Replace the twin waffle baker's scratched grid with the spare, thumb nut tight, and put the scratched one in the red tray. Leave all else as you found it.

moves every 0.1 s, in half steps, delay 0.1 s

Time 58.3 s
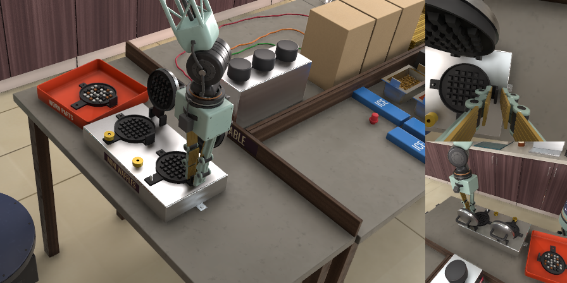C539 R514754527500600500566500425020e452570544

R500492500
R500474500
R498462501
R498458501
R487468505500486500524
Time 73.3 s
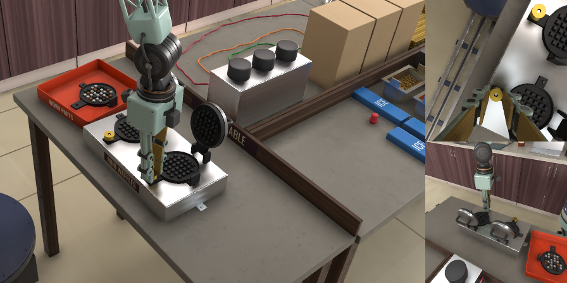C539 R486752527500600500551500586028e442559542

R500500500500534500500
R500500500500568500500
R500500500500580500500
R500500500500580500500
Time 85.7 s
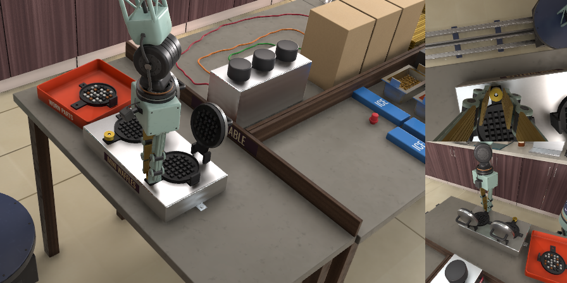C539 R486753527500600500465500594027e442560541

R500500500500570500510
R500500500500540500500
hold
hold
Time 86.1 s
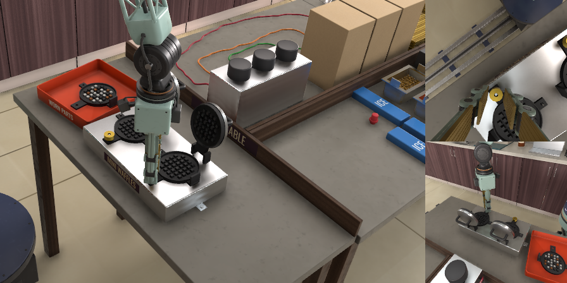C539 R486753527500600500506500600038e442560541

hold
hold
R500500500500466500500
R500500500500432500500
R500500500500420500500
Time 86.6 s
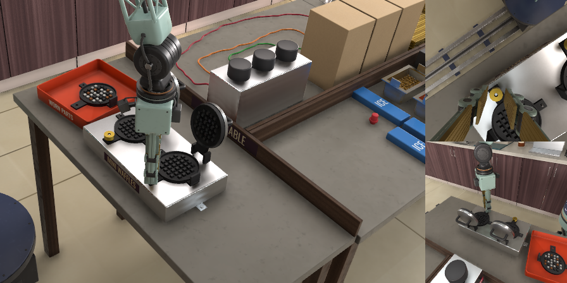C539 R486753527500600500495500600037e442560541

R500500500500418500500
R500500500500420500500
R500500500500420500500
R500500500500420500500
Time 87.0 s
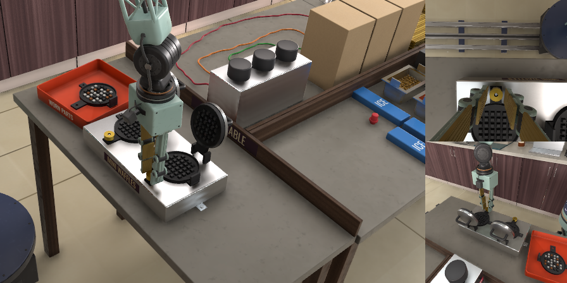C539 R486753527500600500438500579037e442560541

R500500500500420500500
R500500500500420500500
R500500500500420500500
R500500500500420500500
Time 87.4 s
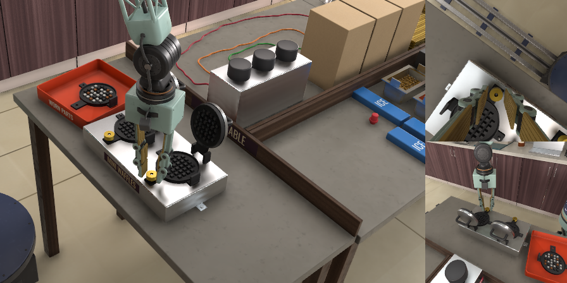C539 R486753527500600500404500529037e442560541

R500500500500420500500
R500500500500420500500
R500500500500420500500
R500500500500420500500
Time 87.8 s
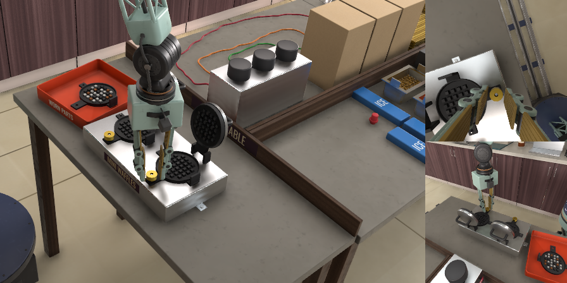C539 R486753527500600500405500468037e442560541

R500500500500420500500
R500500500500422500500
R500500500500420500500
R500500500498420501500
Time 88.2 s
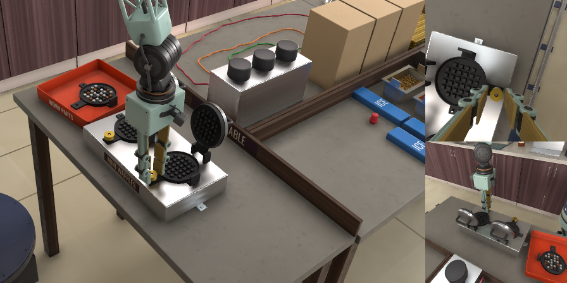C539 R486753527500600500441501420037e442560541

R500500500498420501500
R500500500500420500500
R500500500500420500500
R500500500500422500500
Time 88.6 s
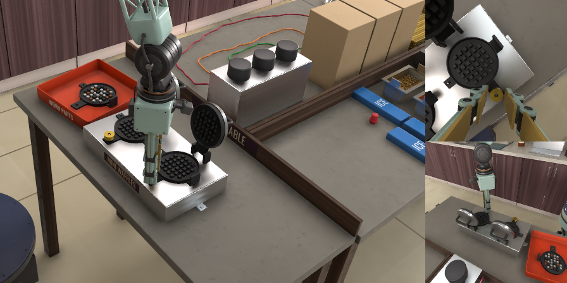C539 R486753527500600500498500400037e442560541

R500500500500420500500
R499500498500420500500
R500500500500420500500
R500500500500420500500
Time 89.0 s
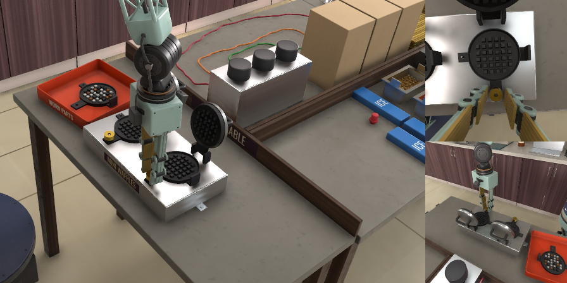C539 R486753527500600500556500417037e442560541

R500500500500422500500
R500500500500422500500
R500500500500420500500
R500500500500420500500
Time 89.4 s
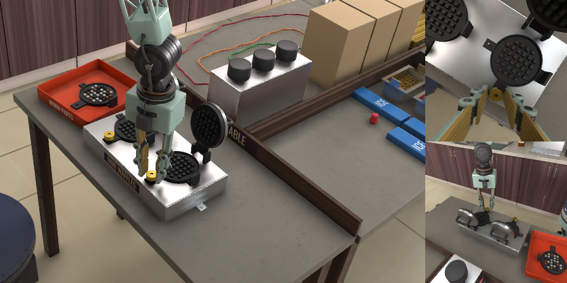C539 R486753527500600500593500464037e442560541

R500500500500420500500
R500500500500420500500
R500500500500420500500
R500500500500420500500
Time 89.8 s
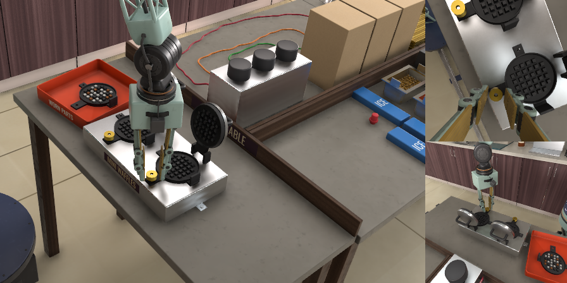C539 R486753527500600500597500525037e442560541

R500500500500420500500
R500500500500420500500
R500500500500432500462
R500500500500462500500
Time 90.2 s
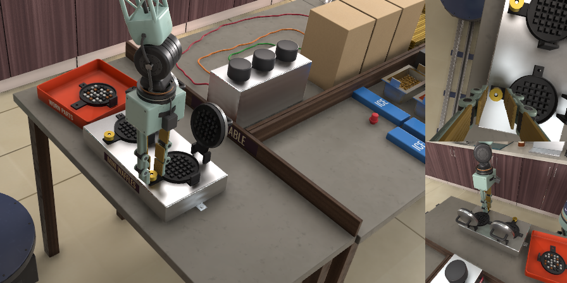C539 R486753527500600500565500576037e442560541

hold
hold
hold
R500500500500500500500
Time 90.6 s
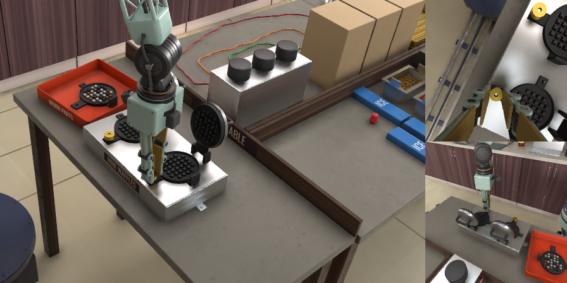C539 R486753527500600500551500586026e442560541

hold
hold
R500500500500534500500
R500500500500568500500
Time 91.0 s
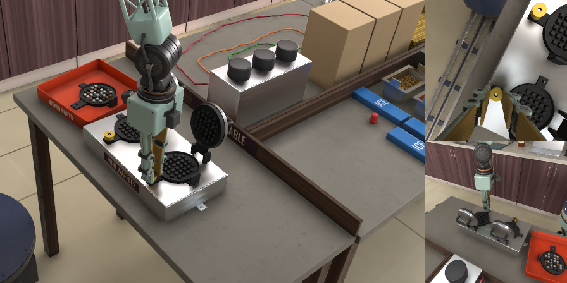C539 R486753527500600500551500586026e442560541

R500500500500580500500
R500500500500578500500
R500500500500578500500
R501500502500578500500
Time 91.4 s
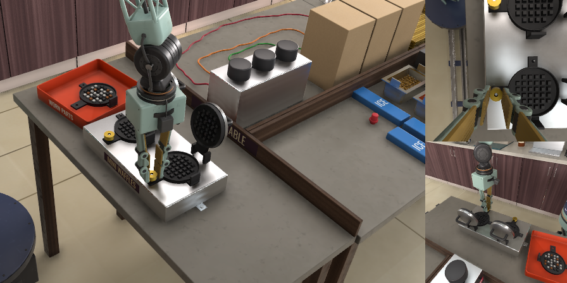C539 R486753527500600500589500546026e442560541

R501500502500580500500
R501500502500580500500
R500500500500578500500
R500500500500578500500
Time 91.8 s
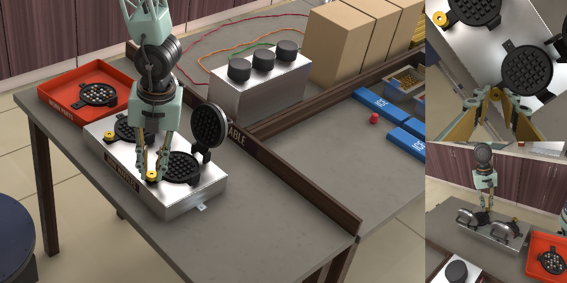C539 R486753527500600500599500487026e442560541

R501500502500580500500
R501500502500580500500
R501500502500578500500
R501500502500578500500
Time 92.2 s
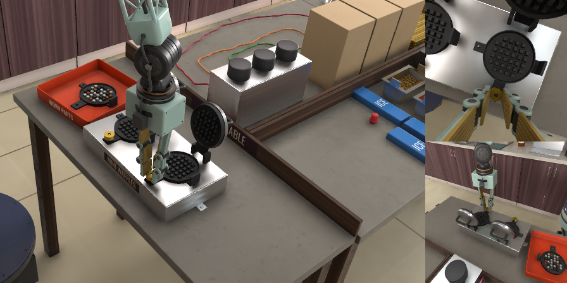C539 R486753527500600500574500433026e442560541

R501500502500578500500
R501500502500578500500
R501500502500580500500
R502500499500580500500
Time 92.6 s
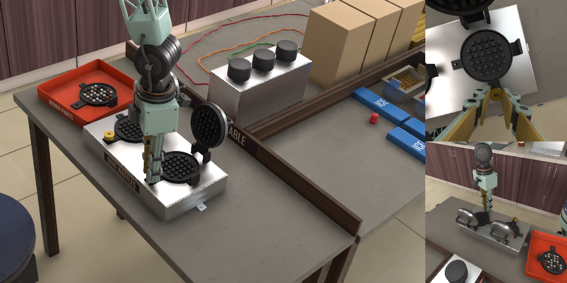C539 R486753527500600500524500403026e442560541

R502500499500578500500
R503500501500578500500
R503500501500580500500
R502500499500580500500
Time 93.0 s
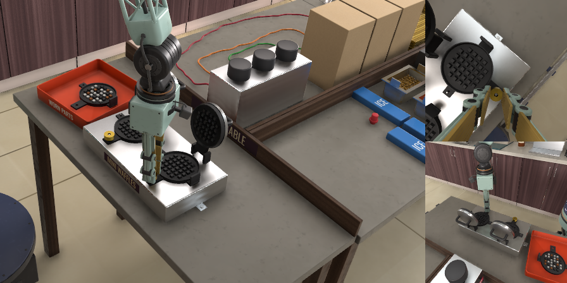C539 R486753527500600500464500407026e442560541

R502500499500578500500
R502500499500578500500
R500500500500580500500
R500500500500578500500
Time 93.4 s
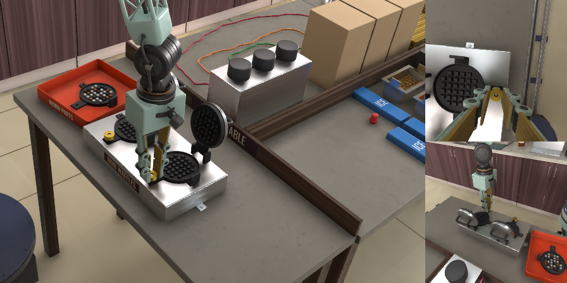C539 R486753527500600500417500444026e442560541

R500500500500578500500
R500500500500580500500
R500500500500580500500
R500500500500578500500
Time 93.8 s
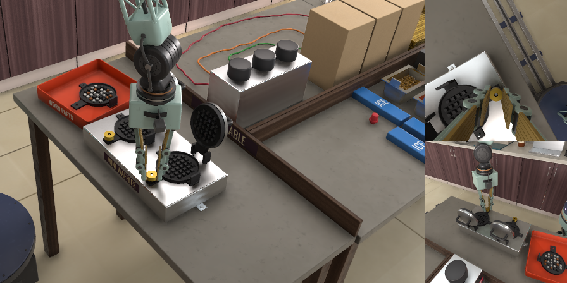C539 R486753527500600500400500501026e442560541

R500500500500578500500
R500500500500580500500
R500500500500580500500
R500500500500576500500
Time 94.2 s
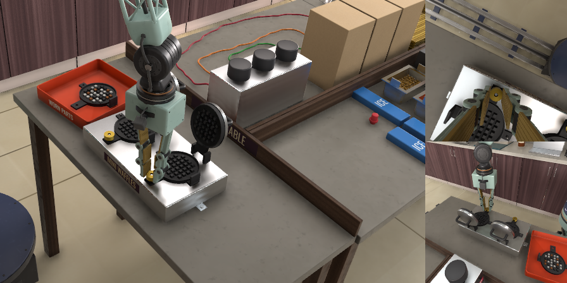C539 R486753527500600500419500558026e442560541

R500500500500572500500
R500500500500568500500
R500500500500566500500
R500500500500558500500
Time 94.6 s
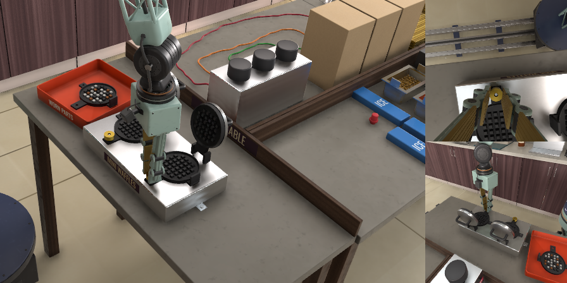C539 R486753527500600500461500592026e442560541

R500500500500534500500
R500500500500514500500
hold
hold
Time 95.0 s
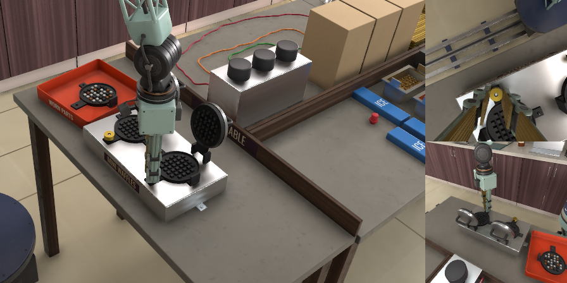C539 R486753527500600500484500599026e442560541

R500500500500506500520
hold
hold
hold
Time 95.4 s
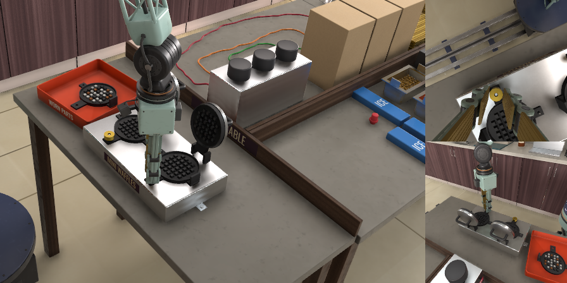C539 R486753527500600500486500599038e442560541

hold
hold
R500494500
R500474500
R497452499
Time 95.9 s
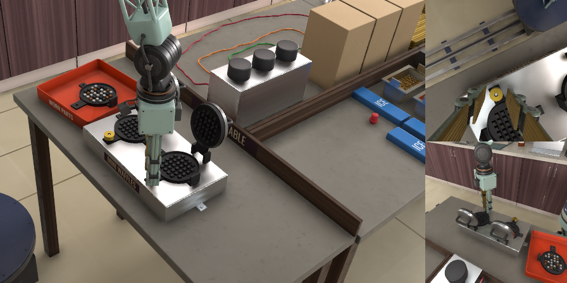C539 R486753527500600500487500599046e442560541

R492432495
R487424488
R480426482
R478436481
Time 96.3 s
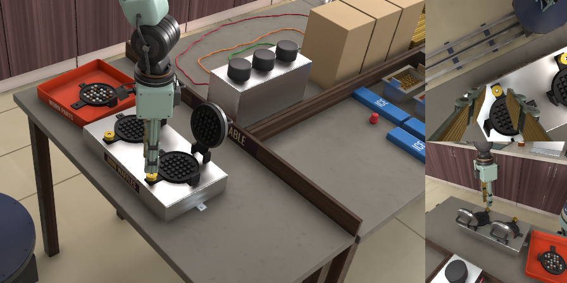C539 R485739525501600500487500599046e432550543

R481454484
R488472490
R496490495
hold
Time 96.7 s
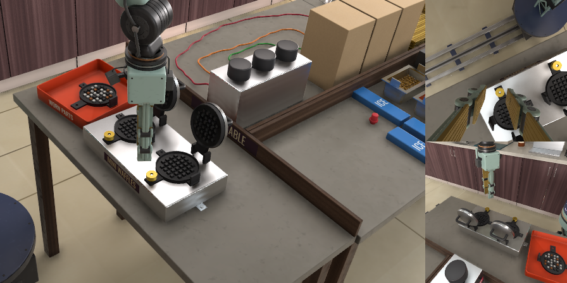C539 R481728522501600500487500599046e423543543

hold
hold
hold
hold
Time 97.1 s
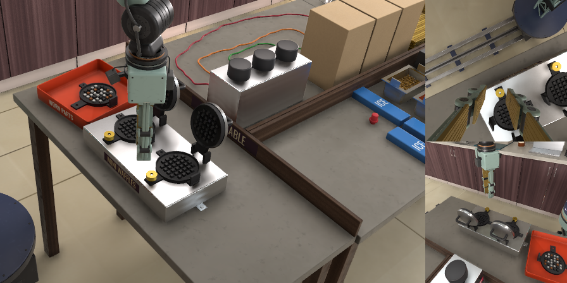C539 R481728522500600500487500599046e423543544

hold
hold
hold
hold
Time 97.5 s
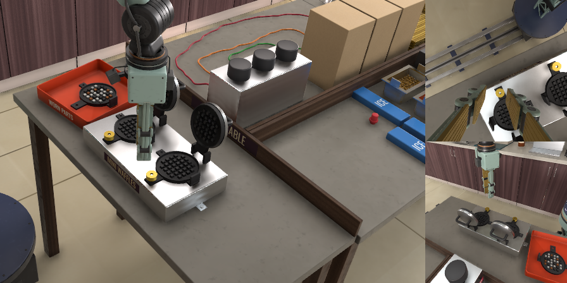C539 R481728522500600500487500599046e423543544

hold
hold
hold
hold
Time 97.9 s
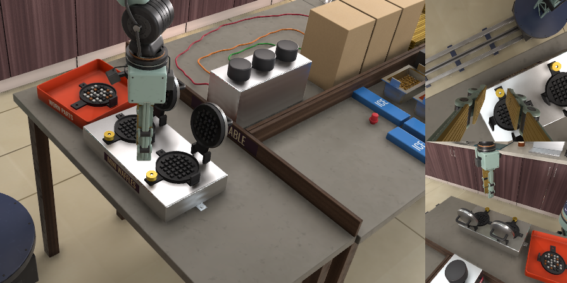C539 R481728522500600500487500599046e423543544

done
